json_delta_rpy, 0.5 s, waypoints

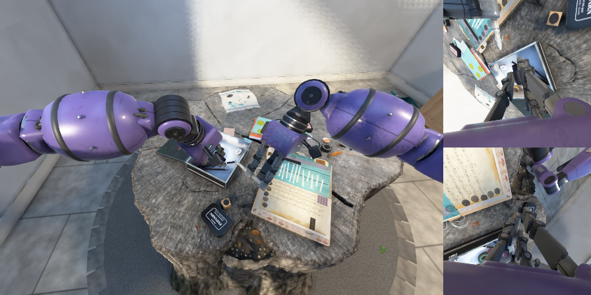R 498 -143 691, -30 43 -85, -49 70 52, 11. L 593 -31 687, 29 -37 -88, -56 68 -47, 14. Head -6 49. Camera 244 -8 1122, 66 -7 -75, -10 -99 0

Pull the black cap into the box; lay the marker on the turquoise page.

{"right": {"position": {"x": 37.0, "y": -131.0, "z": -26.6}, "rotation": {"roll": -15.7, "pitch": -10.8, "yaw": 1.5}, "grip": 0.00}, "left": {"position": {"x": 1.5, "y": -4.7, "z": -54.5}, "rotation": {"roll": 22.4, "pitch": 16.0, "yaw": 17.6}, "grip": 0.00}, "head": {"pan": -0.1, "tilt": 0.1}}
